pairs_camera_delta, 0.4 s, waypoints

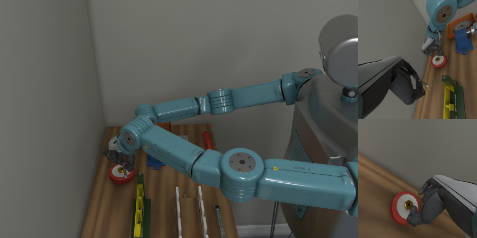R -219 163 1221, 1 88 48, -99 -6 12, 24, tips 16 20 107, 17 73 107, 7 43 74. L -171 152 1002, -1 84 54, 73 37 -57, 2, tips 18 -34 106, 18 -58 107, 7 -45 63. Base. Camera 1745, 0 -84 -54

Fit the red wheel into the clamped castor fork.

R: position x=+0 y=-7 z=-5 rotation rx=+0.0 ry=+0.0 rz=-0.1 grip=+1 thumb thumb_x=+0 thumb_y=+0 thumb_z=+0 index index_x=+0 index_y=+0 index_z=+0 middle middle_x=+0 middle_y=+0 middle_z=+0 | L: position x=+0 y=+0 z=+0 grip=-2 thumb thumb_x=+1 thumb_y=-4 thumb_z=-2 index index_x=+1 index_y=+6 index_z=-3 middle middle_x=+0 middle_y=+0 middle_z=+0 | base forward=+0 left=+0 turn_left=+0.0
